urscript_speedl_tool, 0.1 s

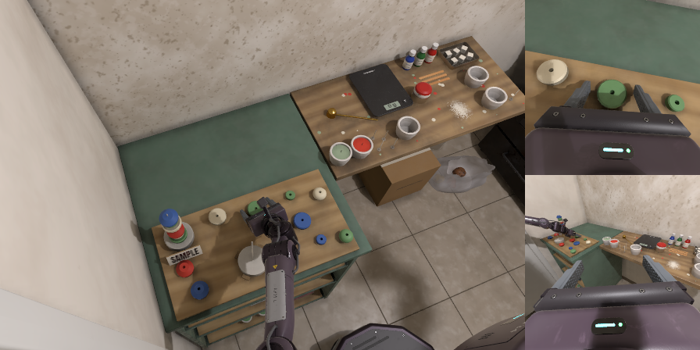R 816 906 456, -86 22 47, 47 -2 88, 110. L -18 1150 493, -37 64 68, 88 0 48, 80. Base. Camera 2033, 0 88 47, 100 0 0

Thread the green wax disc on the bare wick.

speedl(in_tool([0.000, 0.000, 0.000, 0.00, 0.00, 0.00]), a=5) # right
rq_move(0) # right
speedl(in_tool([-0.006, 0.002, 0.003, 0.00, 0.00, 0.00]), a=5) # left
rq_move(162) # left
set_base([0.000, 0.000, 0.00])
